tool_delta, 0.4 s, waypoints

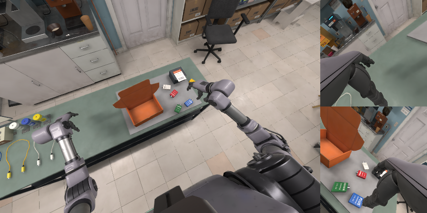R 225 640 344, -4 100 2, -60 -4 80, 73, tips 15 3 125, 25 91 126, 5 91 125, -11 40 66, -27 37 60. L -566 712 161, 0 100 0, 41 0 -91, 96, tips 15 12 123, 26 -105 124, 5 -106 125, -16 -106 122, -40 -102 103. Base. Camera 869, 0 93 36, 100 0 0

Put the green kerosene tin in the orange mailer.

R579512637505498444493t500503500i500497499m500497500r500500500l500500500 L500500500 B500500500
